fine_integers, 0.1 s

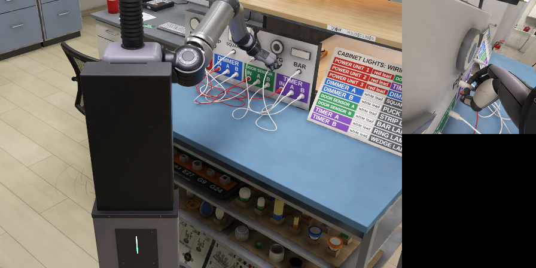R 531 -505 1002, 42 -37 -83, -66 -75 0, 1, tips 13 29 90, 15 47 92, 5 38 53, -8 36 47. Base. Camera -1280 -173 1796, 85 -2 -52, -2 -100 1
53135,-50537,100176,26350,-9958,8144,76,1290,2926,8957,1536,4742,9190,546,3782,5279,-832,3595,4717,0,0,0

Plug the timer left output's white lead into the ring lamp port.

53253,-50463,100248,26356,-9943,8165,0,1390,2526,8957,1436,5342,9090,546,3482,5979,-832,3595,5317,-31,-2,-1
